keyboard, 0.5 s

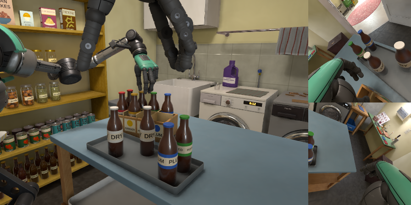R -27 13 261, 0 100 0, 97 0 25, 96, tips 15 -12 123, 21 106 124, 4 106 125, -13 107 122, -28 104 102. L -40 148 796, 1 100 0, -51 0 86, 43, tips 15 -18 124, 23 -76 126, 6 -76 125, -10 -41 65, -22 -40 59. Base. Camera 368, 0 25 97, 100 -1 0

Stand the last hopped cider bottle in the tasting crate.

L> d59 s96 q4 ring 0 1 1 little 1 1 1
